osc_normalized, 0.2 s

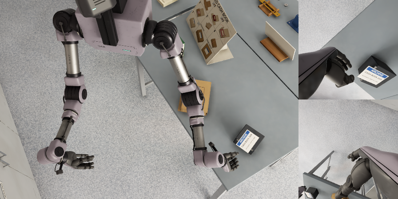R 537 -41 216, -39 89 -24, 13 -20 -97, 96, tips 15 -12 123, 26 105 124, 5 106 125, -16 106 121, -40 102 103. L 324 660 110, -59 75 -30, -31 13 94, 22, tips 15 -29 124, 22 -65 125, 5 -66 125, -12 -66 122, -32 -66 110. Base. Camera 839 385 1581, -45 -15 -88, -22 97 -5

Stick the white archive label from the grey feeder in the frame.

[0.001, 0.007, 0.004, -0.002, 0.002, 0.007, -1.00, 0.000, 0.000, 0.000, 0.000, 0.000, 0.000, 0.000, 0.000, 0.000, 0.000, 0.000, 0.000, 0.000, 0.000, 0.000, -0.017, 0.020, 0.003, 0.006, 0.035, -0.015, 0.52, 0.000, 0.000, 0.000, 0.000, 0.000, 0.000, 0.000, 0.000, 0.000, 0.000, 0.000, 0.000, 0.000, 0.000, 0.000, 0.000, 0.000, 0.000]
